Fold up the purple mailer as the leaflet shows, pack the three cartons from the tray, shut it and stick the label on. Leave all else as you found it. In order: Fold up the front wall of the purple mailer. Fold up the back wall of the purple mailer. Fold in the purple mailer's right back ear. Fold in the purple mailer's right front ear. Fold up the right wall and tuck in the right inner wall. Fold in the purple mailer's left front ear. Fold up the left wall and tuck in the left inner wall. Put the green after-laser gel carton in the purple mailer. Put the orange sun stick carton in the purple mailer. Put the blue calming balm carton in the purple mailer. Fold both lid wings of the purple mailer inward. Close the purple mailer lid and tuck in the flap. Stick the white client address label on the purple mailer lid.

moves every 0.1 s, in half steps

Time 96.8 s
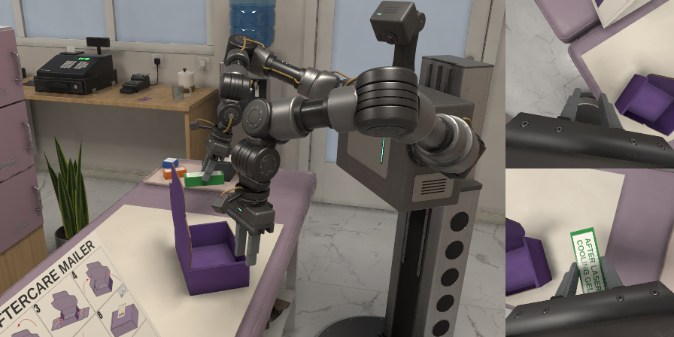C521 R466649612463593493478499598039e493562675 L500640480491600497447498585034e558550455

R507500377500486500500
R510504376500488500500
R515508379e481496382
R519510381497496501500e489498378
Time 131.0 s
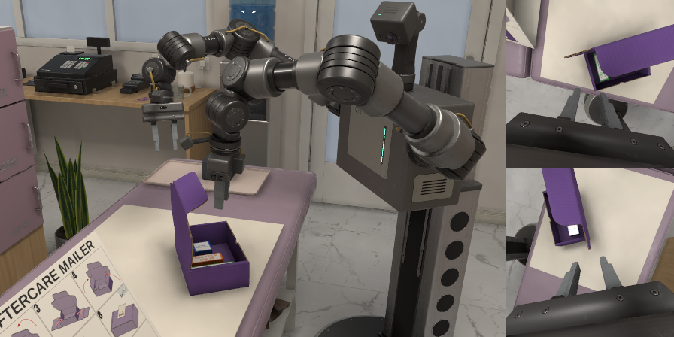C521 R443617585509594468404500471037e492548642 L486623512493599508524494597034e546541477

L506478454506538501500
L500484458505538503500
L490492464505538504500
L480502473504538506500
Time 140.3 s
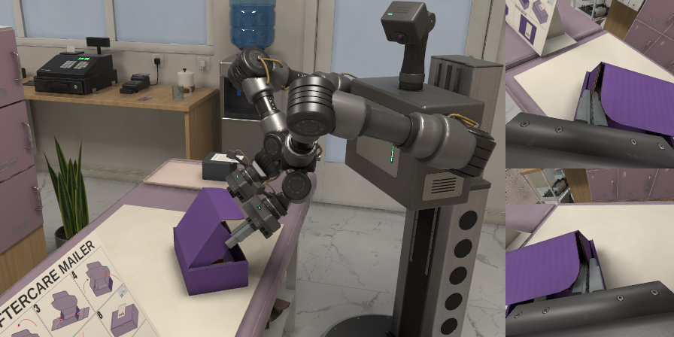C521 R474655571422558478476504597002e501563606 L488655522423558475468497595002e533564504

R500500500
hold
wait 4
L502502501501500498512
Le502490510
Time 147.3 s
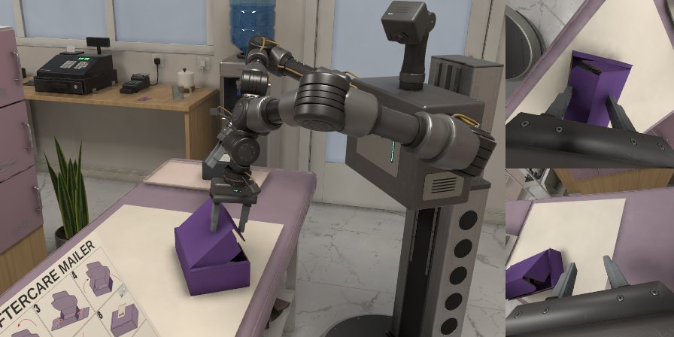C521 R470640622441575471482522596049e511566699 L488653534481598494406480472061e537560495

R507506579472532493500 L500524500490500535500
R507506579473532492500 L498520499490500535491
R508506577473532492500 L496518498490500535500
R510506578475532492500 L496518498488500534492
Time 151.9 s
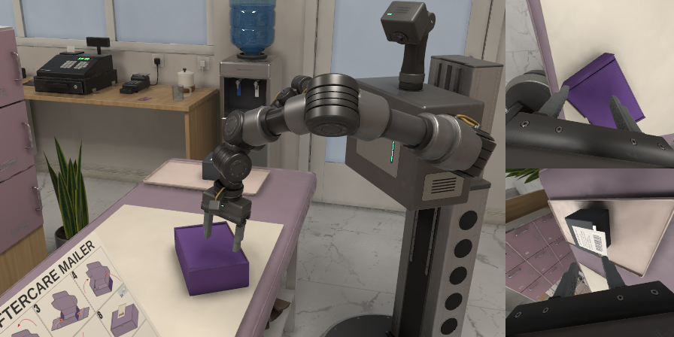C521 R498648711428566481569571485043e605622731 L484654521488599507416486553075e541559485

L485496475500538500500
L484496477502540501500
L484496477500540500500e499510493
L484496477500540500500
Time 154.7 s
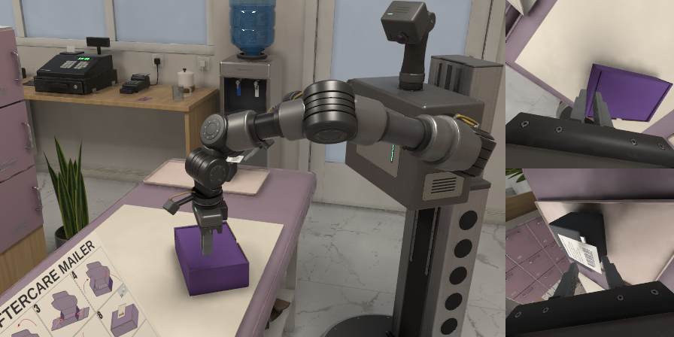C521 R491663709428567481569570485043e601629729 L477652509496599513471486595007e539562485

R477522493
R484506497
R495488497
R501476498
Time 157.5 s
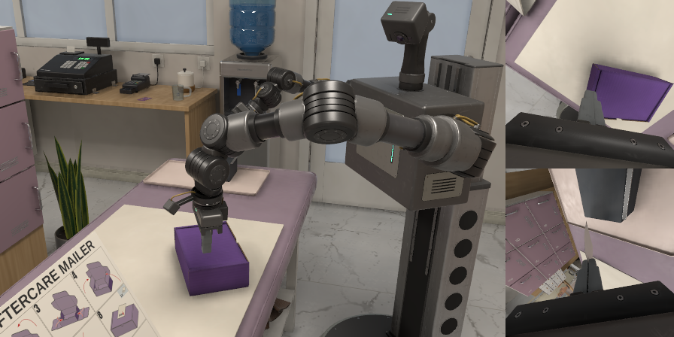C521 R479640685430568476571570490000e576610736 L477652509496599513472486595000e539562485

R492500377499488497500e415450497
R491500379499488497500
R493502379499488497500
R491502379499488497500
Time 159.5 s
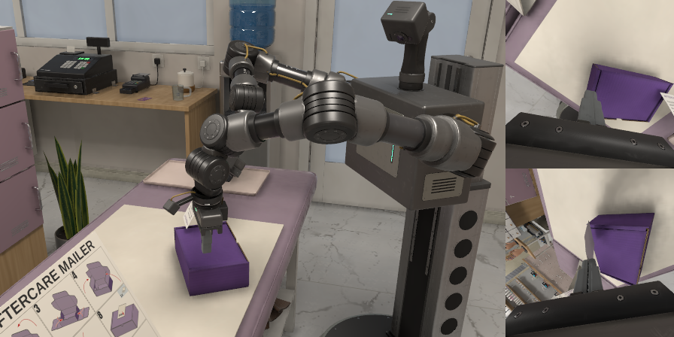C521 R470641565450572452574564520000e494564657 L477652509496599513472486595000e539562485

R502512397500492500500
R513526416500492500500
R523536447
R529542472
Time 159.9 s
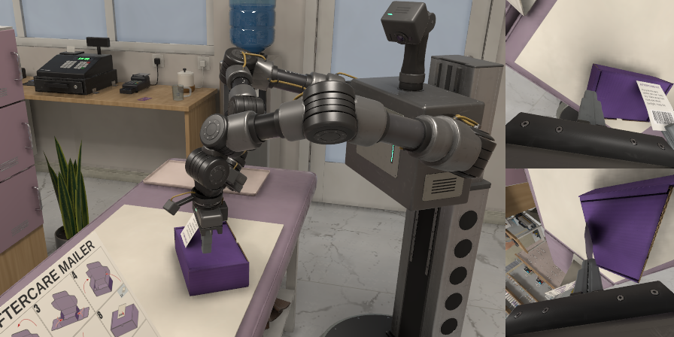C521 R473646550452572450573564523000e492568641 L477652509496599513472486595000e539562485

R534540494
R535538506
R531534510e497516492
R525534508e497516492 L499500506
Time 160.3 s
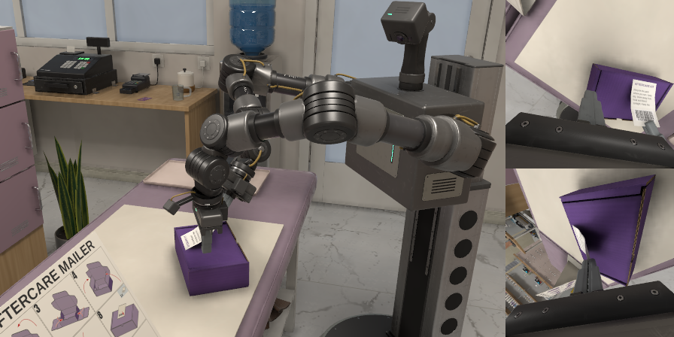C521 R479653551452572450573564523000e491573637 L477652509496599513472486595000e539562485

R522534506 L487506536
R517532506 L475512572
R511532505 L466518595
R506528505 L464518598
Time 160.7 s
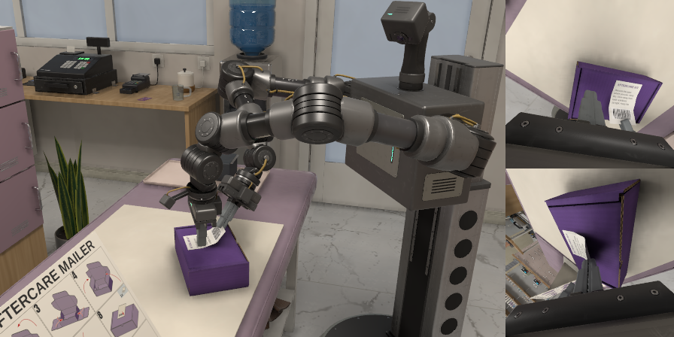C521 R482660551452572450573564523000e490577636 L472655523496599513472486595000e535565494

R503518504 L464516598
R502506501 L465516596501498498500
L468522591
L472528582
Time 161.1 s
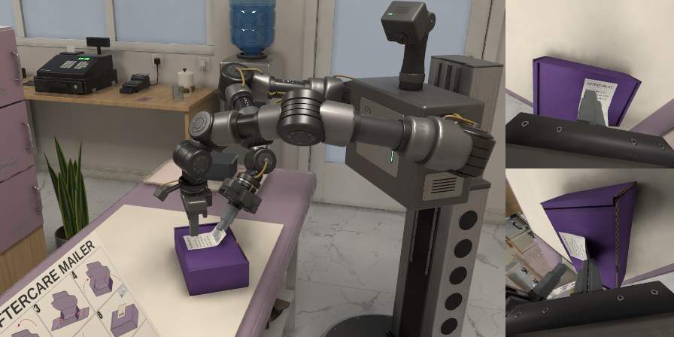C521 R482661552452572450573564523000e490579636 L465658541497599513471486595000e530573514

R500500500 L481540559
L487546536
L495534515
L497514505
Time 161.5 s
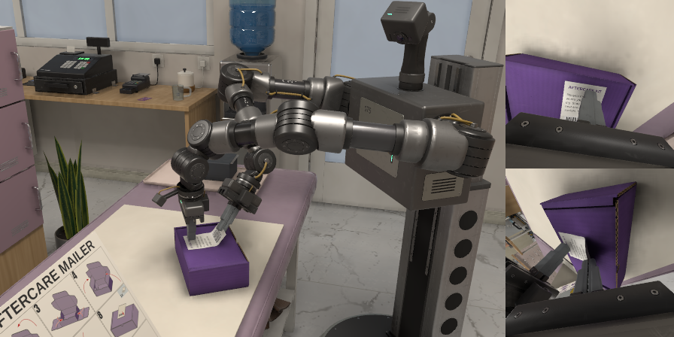C521 R482661552452572450573564523000e490579636 L463665548497599513471486595000e528581524

hold
hold
L500500500
hold
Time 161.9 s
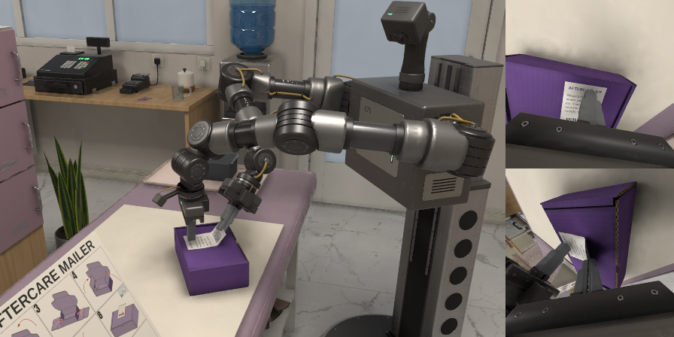C521 R482661552452572450573564523000e490579636 L463666548496599513471486595000e528581524

hold
L498510499
R500500500500500500514 L498520499499502502500
L497520501
hold
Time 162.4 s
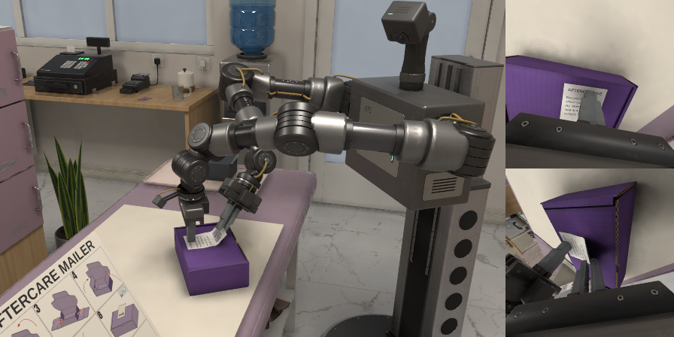C521 R482661552452572450573564523013e490579636 L463667548496599513472486595000e528582524

hold
hold
L500512500
R500498500
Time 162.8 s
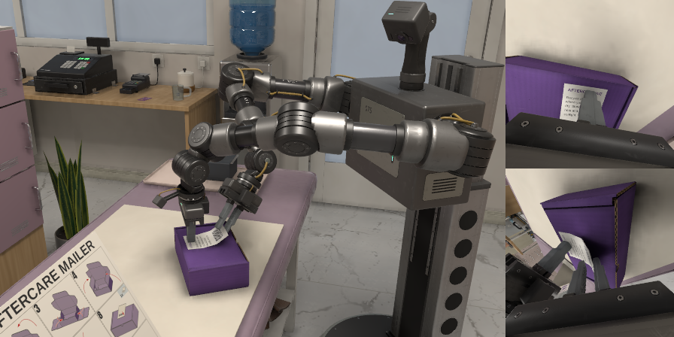C521 R482661552452572450573564523014e490579636 L463667548495599513472486595000e528583524

R506488507
R511476519501500498510
R511466538504500497500
R505464555512498494532
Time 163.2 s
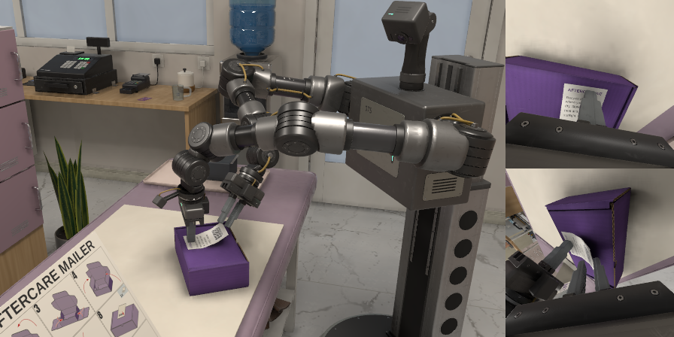C521 R484657555453573451574564523021e490575638 L463667548495599513472486595000e528582524

R494466573520496492500e513436553
R483470583523496489532 L500510500
R477470591526496488500 L500500500
R475472594528496487528 L505490503
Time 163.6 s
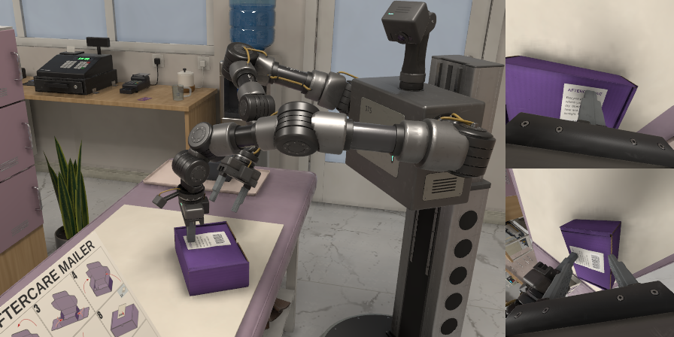C521 R482651571459582460577555534068e493564650 L463667548496599513472486595000e528582524

R476472593528494487500 L535490510
R478470593528494487528e525456559 L564496519
R480468594528494487500 L556508518
R479468587528496489500 L527518508
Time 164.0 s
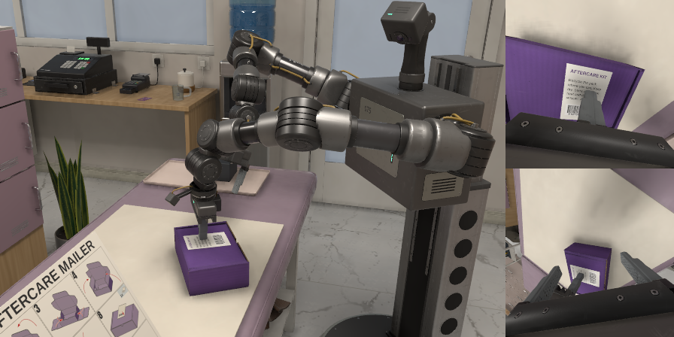C521 R478645589467591475579541546110e498556662 L471666551495599513472486595000e529577515

R485482559520498492500 L505518503
R492494525 L501510503
L501498503
L507488503
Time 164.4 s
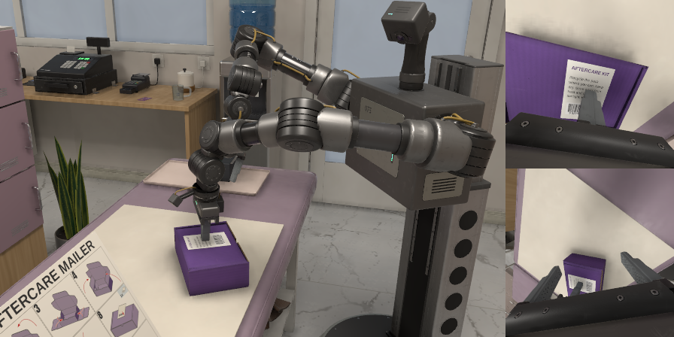C521 R476642597471594482580534550110e500554665 L472667551495599513472487595000e529577514

L536488513
L562494518
L555510515
L526522506
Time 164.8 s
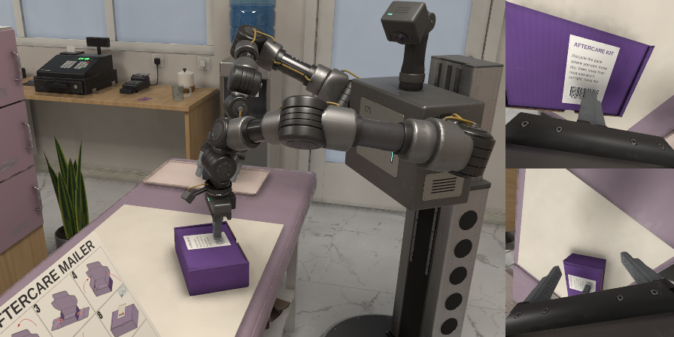C521 R476642597471594483580534550110e500554665 L481666553495599513472486595000e530574508

L504520502
R497502501 L499506502
L499482497e504480500
L502454490503500499521
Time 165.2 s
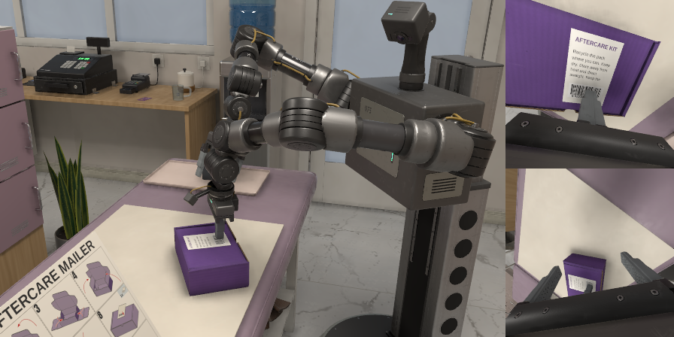C521 R476642597471594483580534550110e499554665 L481667554496599513472486595000e530574508

L508436464502496501500
L519438436501492498540
L523448414501490498540
L524456407501490498540
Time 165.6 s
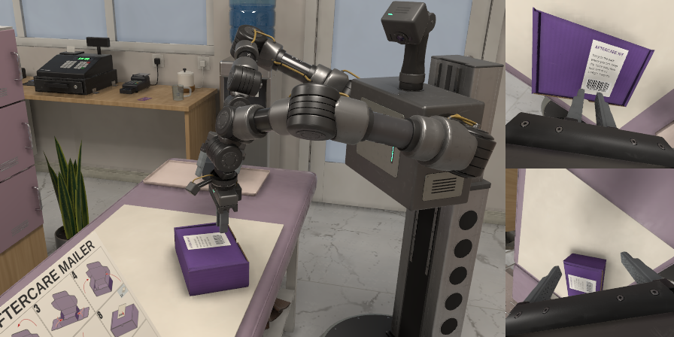C521 R476642597471594482580534550110e500554665 L484655543495599514468486594028e534565497

L525460406501490498538
L527458406499490497540
L527460406499490497531
L527460406501490498539e544468435
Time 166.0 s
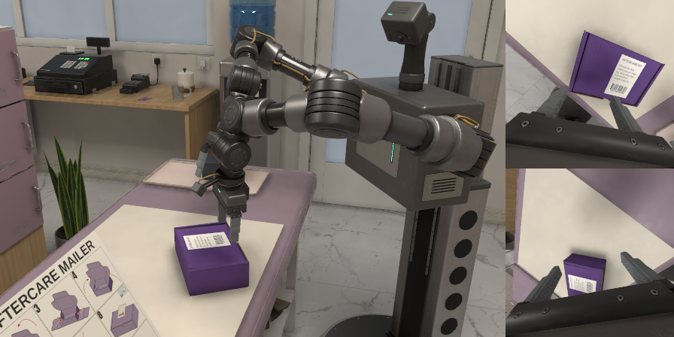C521 R476642597471594482580534550110e500554665 L489647525495599513461486591086e542560482

L527460406501490498500
L524462412501492498500
L517476442499494497500
hold
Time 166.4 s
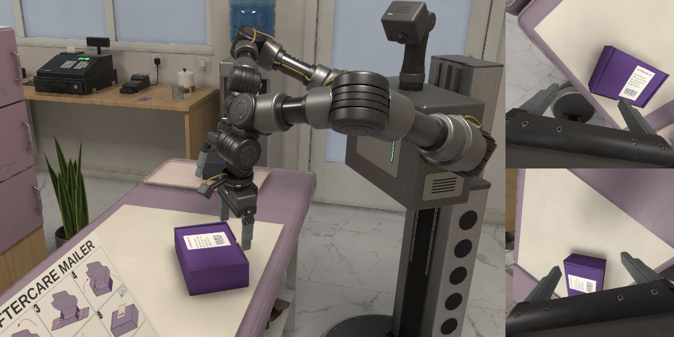C521 R476642597471594483580534550110e499554665 L494640508495599514456486589110e550555470

L501498498
hold
hold
hold
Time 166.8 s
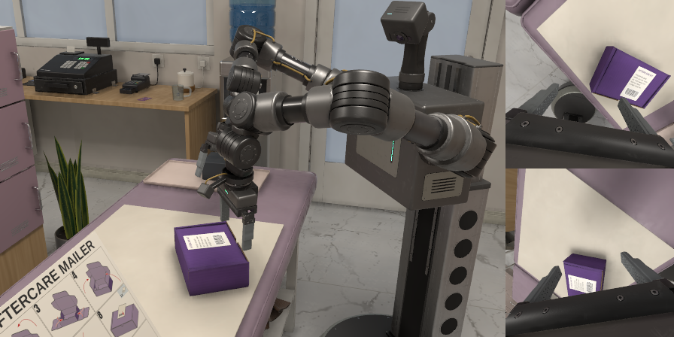C521 R476642597471594483580534550110e499554665 L494640508496599513456486589110e550554471

hold
hold
hold
hold
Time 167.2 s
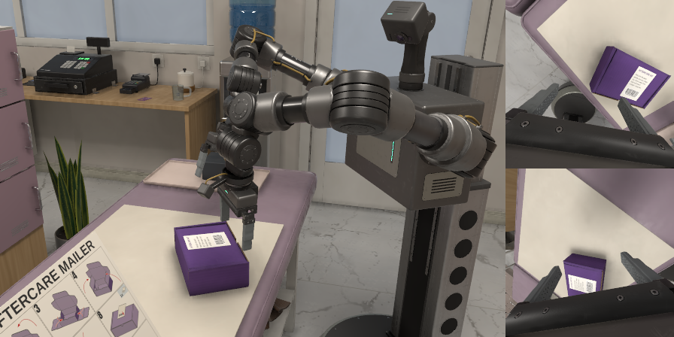C521 R476642597471594483580534550110e499554665 L494640508496599513456486589110e550554471

hold
hold
hold
hold
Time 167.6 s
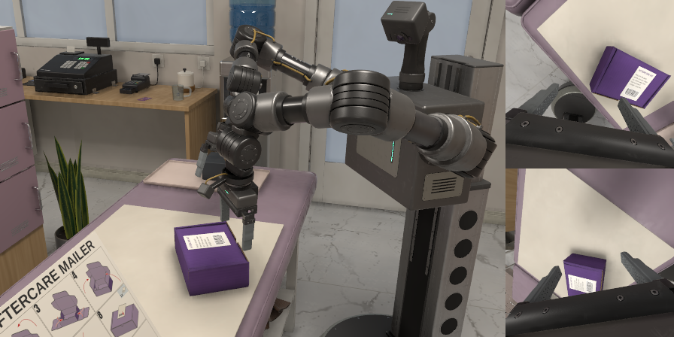C521 R476642597471594483580534550110e499554665 L494640508496599513456486589110e550554471

done
